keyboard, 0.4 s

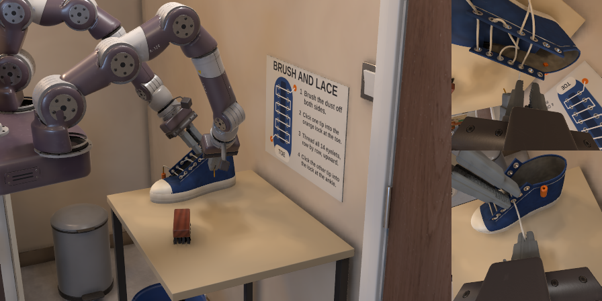R -41 657 1669, -20 80 57, 95 2 30, 2. L -79 630 1737, 62 78 -6, 64 -46 62, 14. Base. Camera 782, 0 35 94, 100 1 0

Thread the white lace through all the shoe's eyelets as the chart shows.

R> d22 r61 s69 k11 e13 l3 x2 L> a6 r25 w13 i10 e14 j6 z12
